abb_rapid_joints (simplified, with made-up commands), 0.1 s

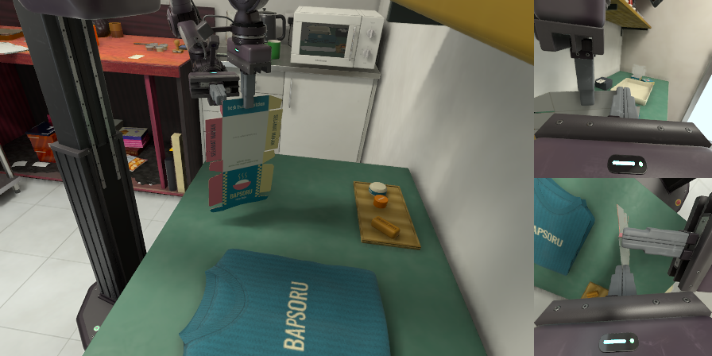R joints 112 6 -122 103 -57 15 -46, 412 11 323, 0 0 -100, -79 62 0, 0. L joints -25 34 -35 121 -4 10 10, 365 -23 331, 64 -77 0, -77 -64 1, 0. Torso joints 947. Base. Camera 724 -603 568, -33 78 -53, 91 41 4
T_ROB_R: MoveAbsJ [112.0,5.5,-121.7,102.8,-56.6,15.1,-46.3], v10, fine, tool0;
T_ROB_R: g_MoveTo 0.0;
T_ROB_L: MoveAbsJ [-24.9,34.0,-34.6,121.1,-3.9,9.7,10.0], v10, fine, tool0;
T_ROB_L: g_MoveTo 0.0;
Set_torso [947.3];
Set_base [0.0,0.0,0.0];

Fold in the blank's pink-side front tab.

T_ROB_R: MoveAbsJ [112.0,5.4,-121.7,102.8,-56.8,15.2,-46.3], v10, fine, tool0;
T_ROB_L: MoveAbsJ [-24.8,33.9,-34.6,120.9,-3.9,9.7,10.0], v10, fine, tool0;
T_ROB_L: g_MoveTo 16.0;
Set_base [-0.1,0.1,0.0];
